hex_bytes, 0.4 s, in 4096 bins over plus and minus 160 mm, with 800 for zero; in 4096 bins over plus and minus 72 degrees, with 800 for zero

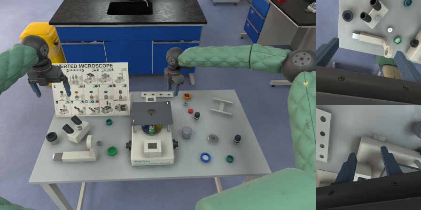R 91 773 882, 0 100 -1, 54 -1 -84, 48. L -416 611 672, 0 100 0, 100 0 6, 110. Camera 950, 1 71 71, 100 -2 0

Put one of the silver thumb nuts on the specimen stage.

C4B7E5AFF80880759F97D7FE8007FF800800801000
